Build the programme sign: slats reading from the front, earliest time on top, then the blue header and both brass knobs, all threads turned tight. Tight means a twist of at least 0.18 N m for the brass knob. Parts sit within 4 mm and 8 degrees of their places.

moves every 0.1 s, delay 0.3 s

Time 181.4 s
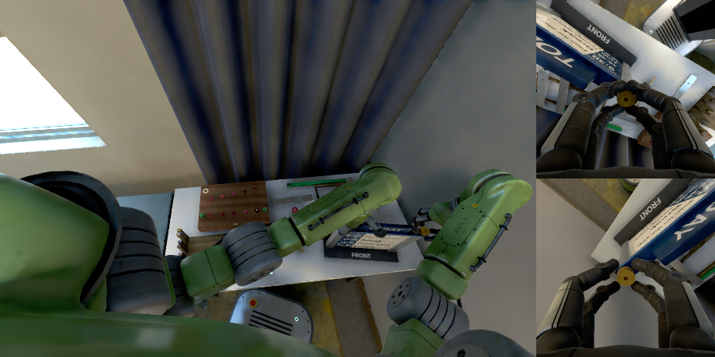C557 R624660305500600500422500562016t519484647i518516646m482516647r482484647e573614249 L561660309500600500414500449000t519508647i518494646m482492647r482506646e492605274

R498499499500446499500
R498500499500445499500
R498500499500445500500
R498499499500445500500m500503501
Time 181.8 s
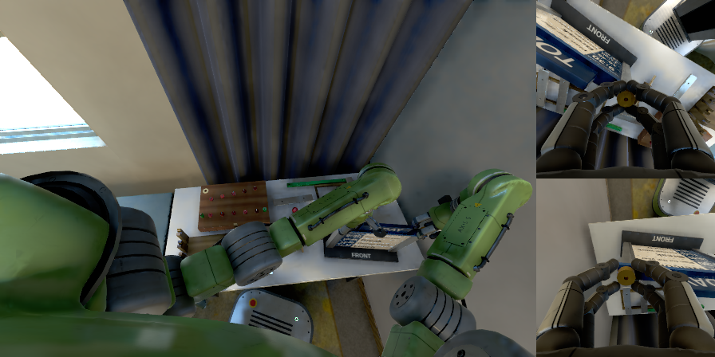C557 R624660305500600500401500485016t519484647i518516646m482516647r482484647e572610249 L561660309500600500414500449000t519508647i518494646m482492647r482507646e492605274

R499498499500446500500
R499499499500446500500m500501500e500497501
R499499500500445499500
R499499500500445499500
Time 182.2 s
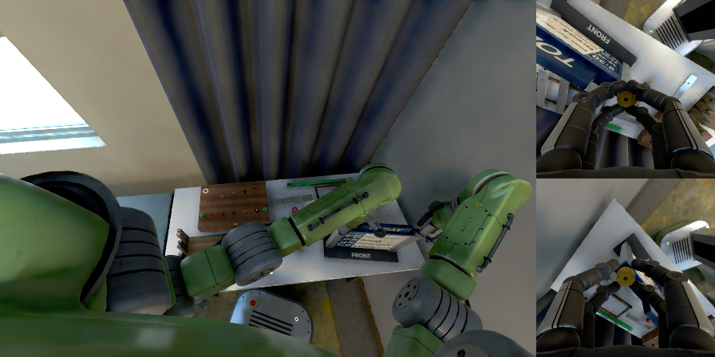C557 R624660305500600500444500417016t519484647i518516646m482516647r482484647e572607249 L561660309500600500414500449000t519508647i518494646m482492647r482507646e492605274

R499499499500445500500
R499499499500445500500t500503500i500498500m500497500r500503500
R499499499500446500500t500503499i500497499m500496499r500505498
R498499500500450500500t500508497i500490496m500489496r500512495
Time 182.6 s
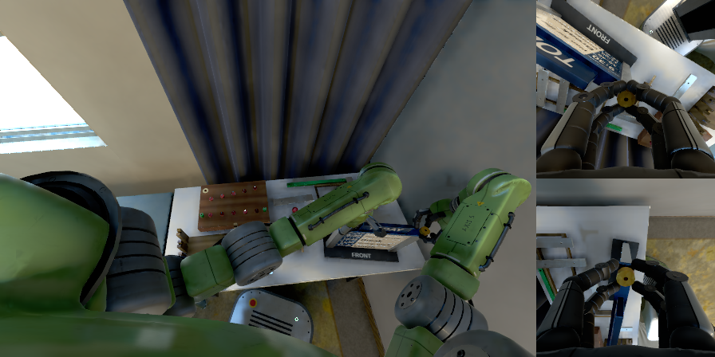C557 R624660305500600500522500403016t519484647i518516646m482516647r482484647e571604248 L561660309500600500414500449000t519508647i518494646m482492647r482507646e492605274

R499499499500471500500t500504500i500497500m500496500r500504500
R499499499500493500500t500503501i500498501m500498501r500502501
R499499499500502500500t500501501i500500502m500500502r500500502
Rt500504500i500498501m500497501r500503501
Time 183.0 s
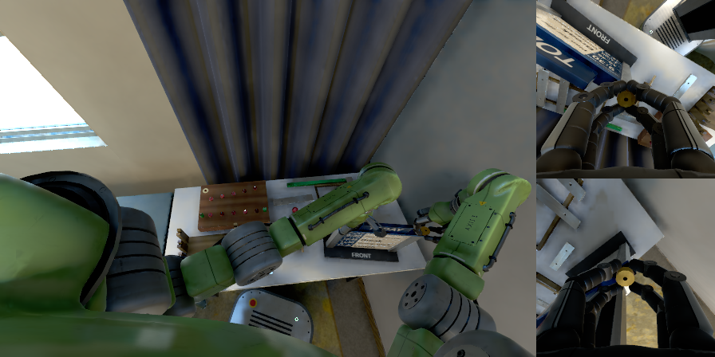C557 R624660305500600500583500444005t519489645i518510644m482510645r482491644e571601248 L561660309500600500414500449000t519508647i518494646m482492647r482507646e493605274

Rt500504500i500496500m500496500r500504500
Rt500504500i500496500m500495500r500504500
R498499500500504500500t500503500i500496500r500504500
R499499499500521500500t500503499i500496499m500495498r500505498
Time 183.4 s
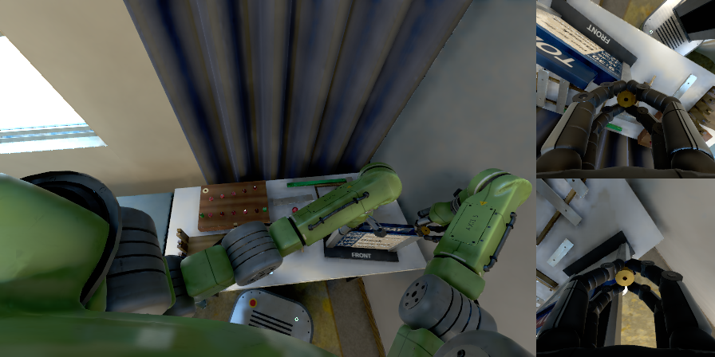C557 R624660305500600500583500444001t519492646i518510646m482509647r482492647e571601248 L561660309500600500414500449000t519508647i518494646m482492647r482507646e493605274

R499500499500538500500t500509495i500487494m500486493r500514493
R499500499500547500500t500514493i500481490m500480489r500520489
R499499499500549500500t500515492i500480489m500478488r500521488
R499499500500549499500t499516492i500478488m500476487r500523487
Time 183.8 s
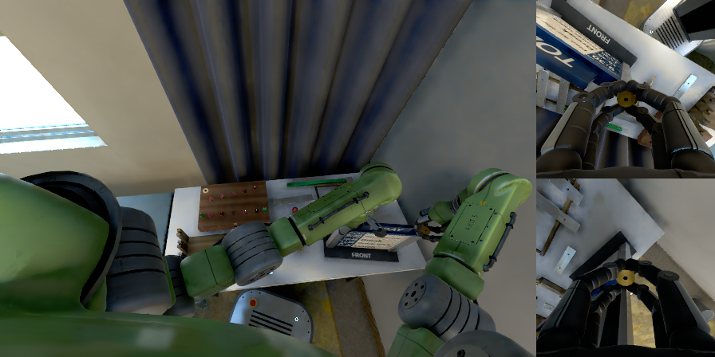C557 R624660305500600500569500428000t519494647i518507647m482507647r482494647e571601248 L561660309500600500414500449000t519508647i518494646m482492647r482507646e493605274

R499499500500549499500t499518490i500476486m500474485r500525485
R499498499501549500500
R499499499501549500500
R499499500500549500500
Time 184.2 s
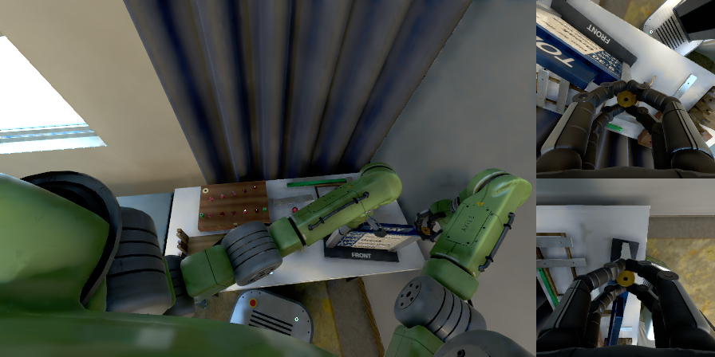C557 R624660305500600500504500400000t519495646i518506646m482506646r482495646e572605248 L561660309500600500414500449000t519508647i518494646m482492647r482507646e493605274

R499498500500549500500
R499499499500549500500t500512494i500483491m500481490r500517491
R499499499500548500500
R499499499500549500500
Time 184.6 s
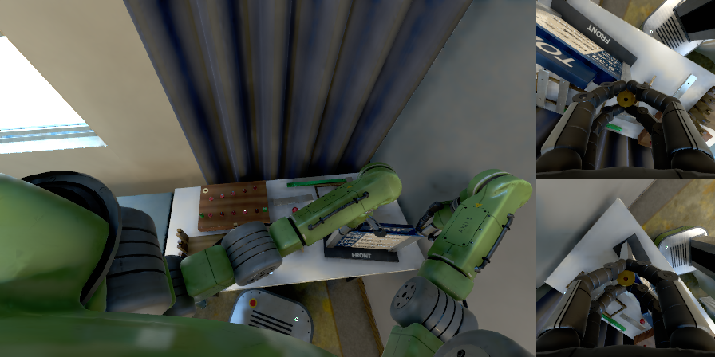C557 R624660305500600500436500424000t519495646i518505646m482506646r482496646e572609249 L561660309500600500414500449000t519508647i518494646m482492647r482507646e493605274

R499499500500546500500t500514493i500481490m500478489r500519490
R499499499500529500500t500516492i500478488m500476487r500522488
Rt500510495i500485492m500483491r500515492
Rt499511494r500515492
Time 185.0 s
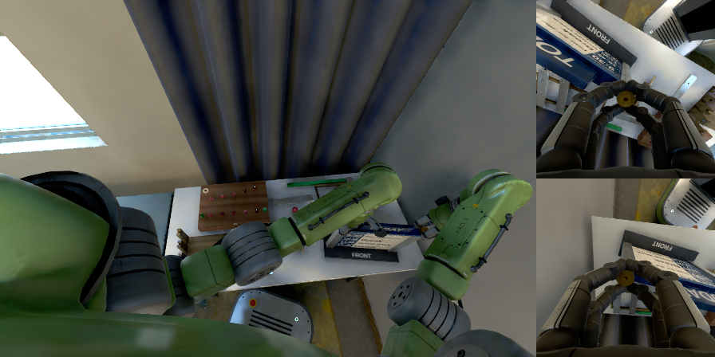C557 R624660305500600500401500485000t519495646i518506646m482506646r482496646e572613249 L561660309500600500414500449000t519508647i518494646m482492647r482506646e493605274

Rt499513493i500483491m500480489r500517490
R499499499500504500500t499516491i500480488m500476486r500521488
R499499500500522500500i500478487m500475485r500522487
R498499500500541500500
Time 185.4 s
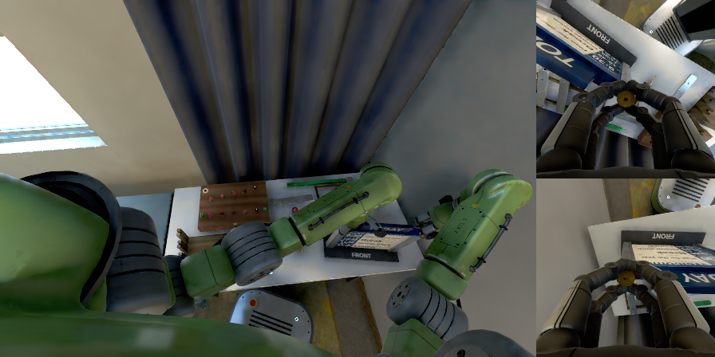C557 R624660305500600500400500502000t519496646i518503645m482505646r482498645e572614249 L561660309500600500414500449000t519508647i518494646m482492647r482506646e492605274

R498499500500550500500
R499499499500549500500t500518490
R499499499500531500500
R499499499500512500500
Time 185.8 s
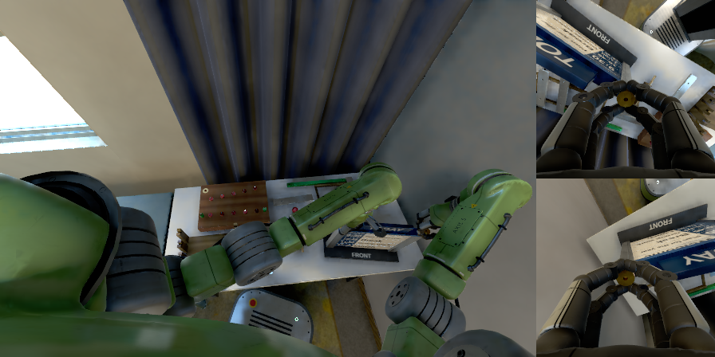C557 R623660305500600500409500542000t519495646i518503645m482506647r482499645e573616250 L561660309500600500414500449000t519508647i518494646m482492647r482506646e492605275

hold
hold
R499499499500521500500
R499499499500543500500
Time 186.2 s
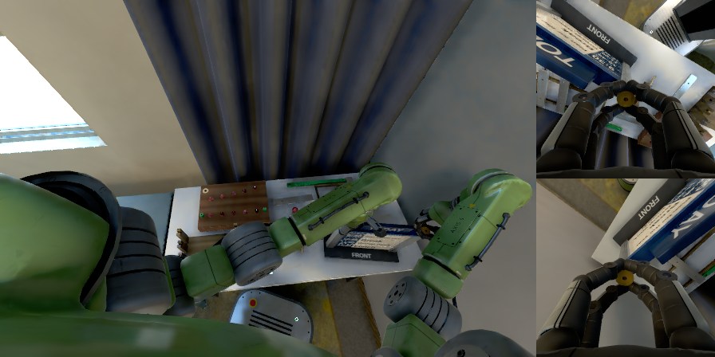C557 R623660305500600500431500573000t519494647i518504645m482508647r482499645e573618250 L561660309500600500414500449000t519508647i518494646m482492647r482506646e493605274

R499499499500552500500i500480488e502504502
R499498500500549500500t499518490
R499499500500531500500
R499499500500512500500t499517491i500484491m500475486r500517490
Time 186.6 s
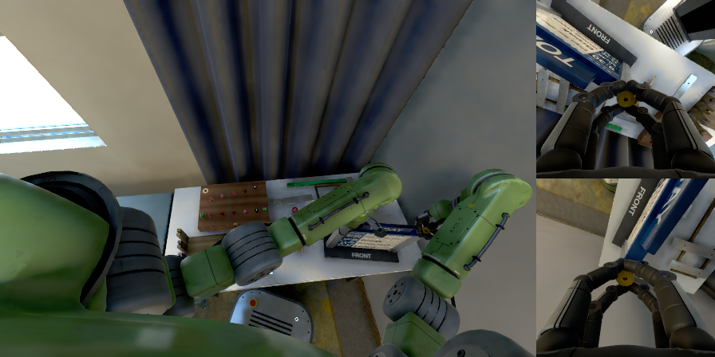C557 R624660305500600500465500594000t519495646i518501644m482507647r482500644e573620250 L561660309500600500414500449000t519508647i518494646m482492647r482506646e492605274

Rt499519490i500482490m500472484r500519489
R499499499t499521489i500481489m500470483r500520488 Li500501500
hold
hold
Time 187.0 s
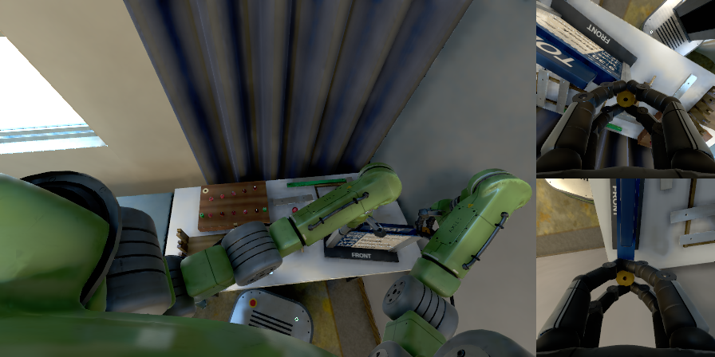C557 R624660305500600500502500600000t519493647i518501644m482509648r482500644e574621251 L561660309500600500414500449000t519508647i518494646m482492647r482506646e493605274

Rt500521489m500471483r500519488
Rt500514492i500489493m500478488r500511493
Rt500502497i500503500m500494496r500496500
Rt499493499i500514503m500505499r500485503
Rt499493499i500515503m500507499r500484503
Ri500517504r500484504
Ri500511502r500486503
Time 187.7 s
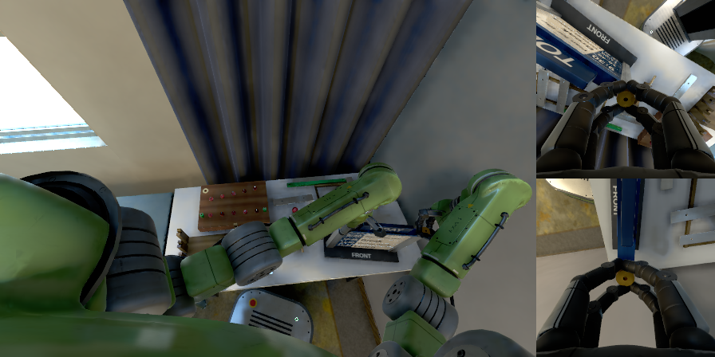C557 R624660305500600500502500600000t519490647i518501643m482510647r482499643e574621251 L561660309500600500414500449000t519508647i518494646m482492647r482506646e492605274

Ri500504501r500495501
Ri500500501r500499500
Ri500499500
hold
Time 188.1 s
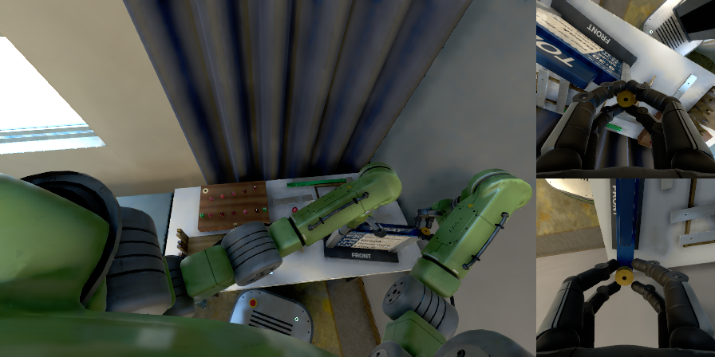C557 R624660305500600500502500600017t518484646i518517647m482516647r482483647e574621251 L561660309500600500414500449000t519508647i518494646m482492647r482506646e492605274

Rr500501500
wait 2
Lt500499500i500501500m500501500
Lt500501500i500499500m500499500
Lt500502500i500498500m500498500r500502500
Lt500503500i500497500m500498500r500503500
Lt500503500i500496500m500497500r500504500
Lt500505500i500492501m500494500r500508501
Lt500505500i500489501m500494500r500511501
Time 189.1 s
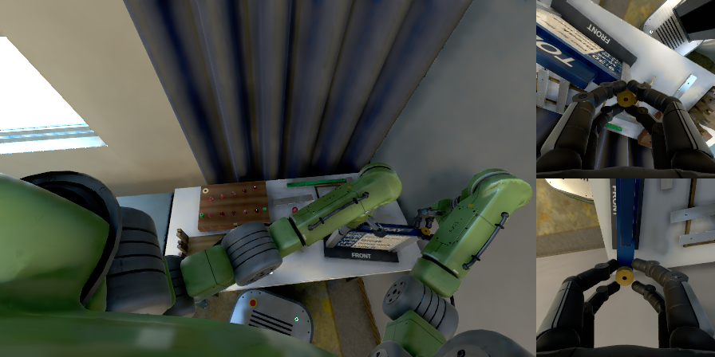C557 R624660305500600500502500600016t518484646i518516647m482516647r482484647e574621251 L561660309500600500414500449000t519510647i518494646m482491647r482507646e492605274

Li500489501r500511501
Li500496500r500504500
hold
Lr500498500
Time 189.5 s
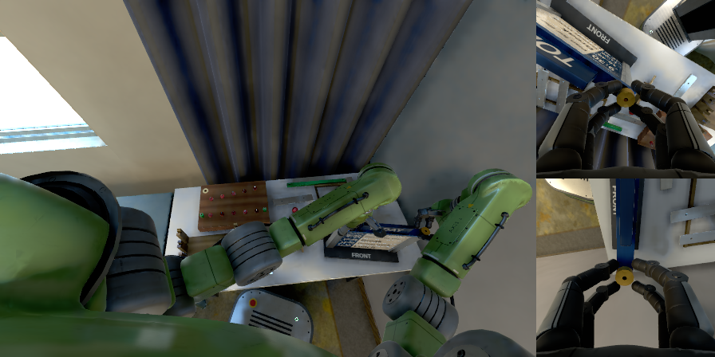C557 R624660305500600500502500600016t518484646i518516647m482516647r482484647e574621251 L561660309500600500414500449014t519515647i518486647m482485647r482515647e492605274

Li500501500
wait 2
R498494499e499494499 L499495499e501493500
R498489499e499491500 L499490499
R498488500 L498489499
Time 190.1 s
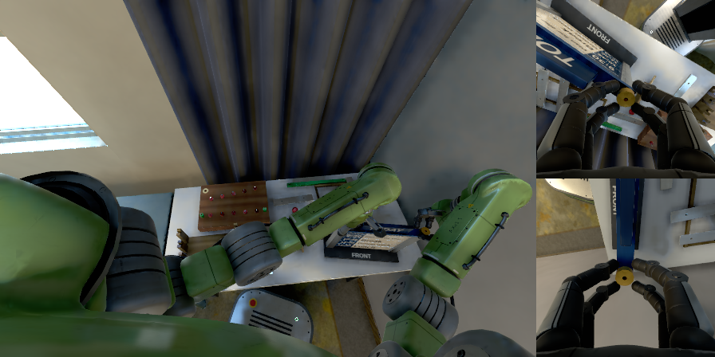C557 R624660305500600500502500600016t518484646i518516647m482516647r482484647e574621251 L561660309500600500414500449016t519516647i518484646m482484647r482516647e492605274

R499492499501497500500 L498492499500496500500
R499495499500482500500 L499494500500479500500
R499497499500466499500 L499497500500461500500
R498498500500458499500 L498499500500453500500
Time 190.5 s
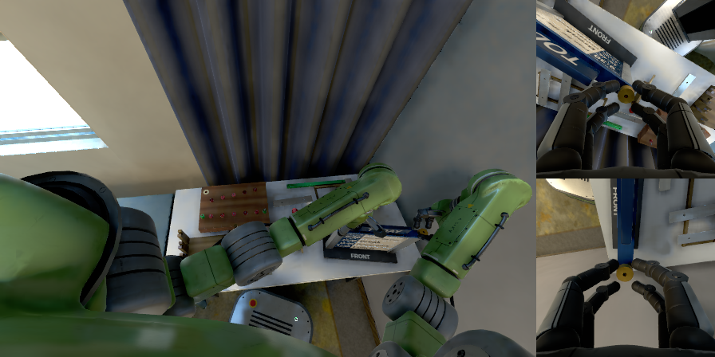C557 R623660305500600500502500600016t518484646i518516647m482516647r482484647e574621251 L561660309500600500414500449016t519516647i518484646m482484647r482516647e492605274

R498499500500457500500t500497500i500503500m500503500r500497500e499497500 L498500499500451500500e500495500
R499499499500456500500t500491500i500508500m500508500r500492500 L498499499500451500500
R499499500500459500500 L499499499500451500500
R501499502500475500500 L499499499500451500500e500499500
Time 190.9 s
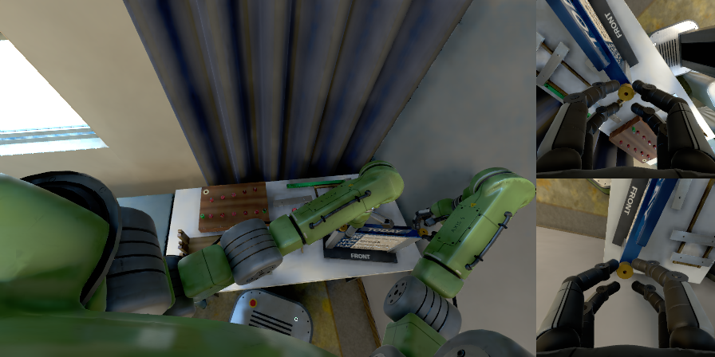C557 R623658305500600500461500592016t518484646i518516647m482516647r482484647e573618250 L561658309500600500447500415016t519516647i518484646m482484647r482516647e492601274

R503499505500491500500 L499500499500451499500t500502500i500498500m500498500r500502500
R504500507i500502500 L499500499500450500500t500508500i500492500m500492500r500508500e500499500
R504500507e504499505 L498499499500454500500i500491500e500500500
R502504504e501491502 L495499496500471500500i500493500e500503500
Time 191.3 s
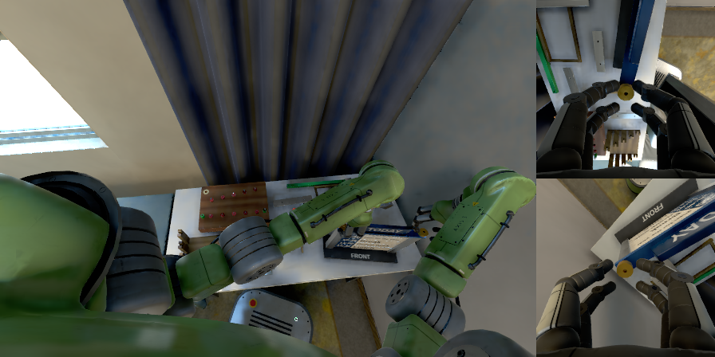C557 R624658306500600500419500558031t518476646i518523647m482523647r482477647e574616251 L561658309500600500518500402016t519516647i518484646m482484647r482516647e492599274

R500506501 L493499493e494503496
R498508499 L491500491e493503495
R498508498 L491502492e493505496
Re500503500 L495504496e497507498
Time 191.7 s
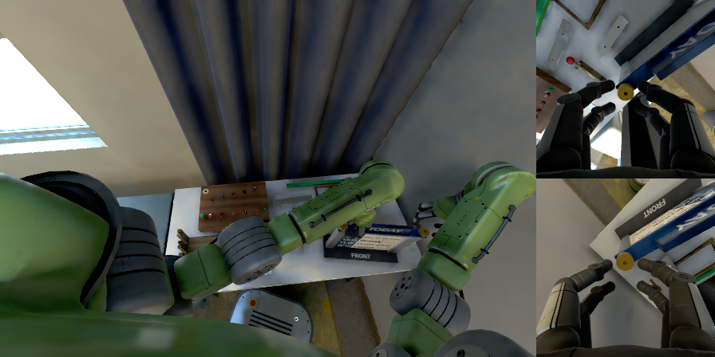C557 R626659308500600500418500557033t518475646i518525647m482524647r482476647e575614253 L560658309500600499572500430031t519524647i518477647m482477647r482523647e491600274

Re500499500 L498507498e500508500
L499509499
L499508500
hold
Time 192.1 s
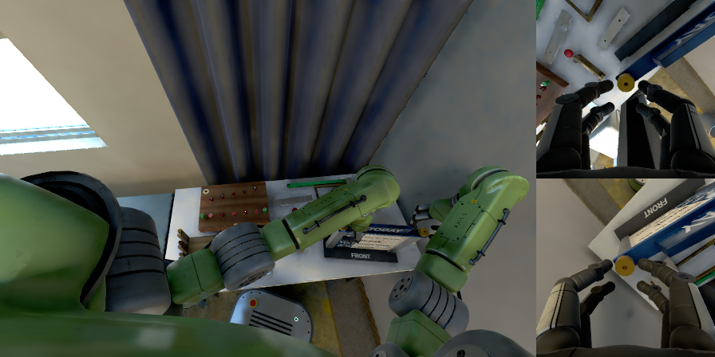C557 R626661308500600500418500557033t518475646i518525647m482524647r482476647e575615253 L558658306500600500573500431033t519524647i518475647m482476647r482524647e489601272

R498499499 L498501499
hold
hold
Rt500502500i500497500m500497500r500503500 Lt500496500i500503500m500504500r500496500
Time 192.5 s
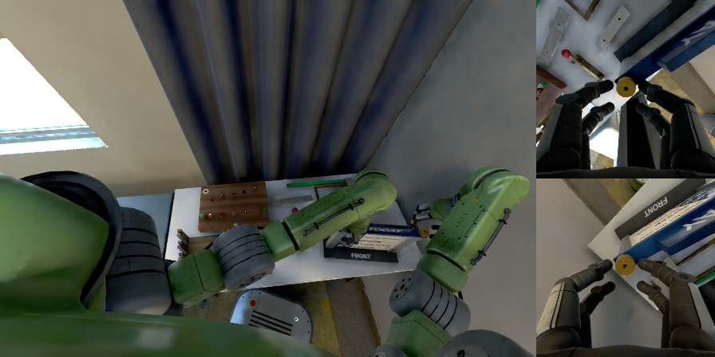C557 R626661308500600500418500557033t518475646i518525647m482524647r482476647e575615252 L558661306500600500573500431033t519524647i518475647m482476647r482524647e489603272

Rt500508500i500492500m500491500r500509500 Lt500491500i500508500m500509500r500491500
Rt500512500i500488500m500488500r500512500 L499499499t500489500i500512500m500511500r500488500
Rt500504500i500498499m500498499r500502499 Lt500497500m500506500r500494500
Rt500509496i500485494m500485494r500515494 Lt500497498i500502499m500503499
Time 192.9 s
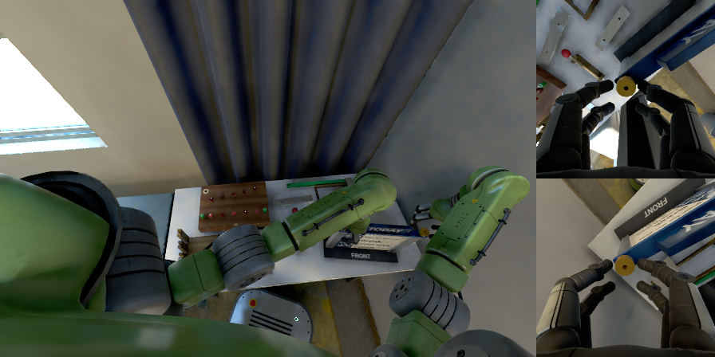C557 R626661308500600500418500557031t518476646i518523647m482523647r482477647e575615252 L558661306500600500572500431030t519522647i518477647m482478647r482523647e489603272

Rt500523488i500466481m500469482r500531482 L498500499t500484492i500521490m500519491r500482491
Rt500534479i500453467m500457468r500543468 L498500499t500471485i500537479m500534479r500466479
Rm500467474r500534474 Lt500462477i500548466m500542468r500457467
Rt500535479i500453467m500466474r500535474 Li500548466m500536472r500464472
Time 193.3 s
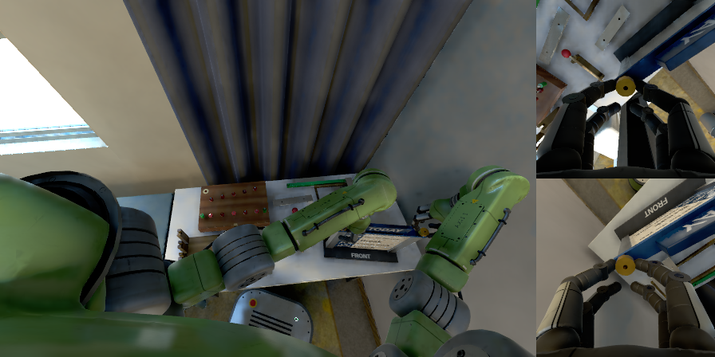C557 R626661308500600500418500557020t518482646i518518646m482511644r482489644e575615252 L558661306500600500572500431022t519519647i518481647m482486647r482514647e489603272

Rm500466475r500534475 Lm500535473
hold
hold
R498498499500501500500 L498498499501501500500
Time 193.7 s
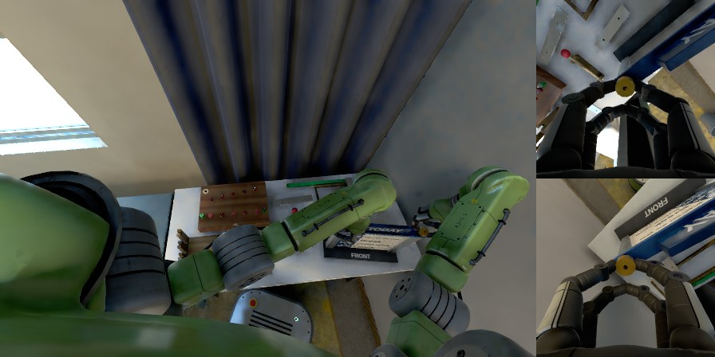C557 R626662308500600500418500557017t518484645i518517645m482505641r482495641e575615252 L558661306500600500572500431018t519516646i518482646m482496642r482505642e488603272

R499498499500507500500 L497498500501506500500
R500498498500514500500 L496499501500512500500
R500497498500517500500 L496498502500516499500
R500498498500517500500 L496498502500517499500
R500498498500517499500 L497498502500517500500
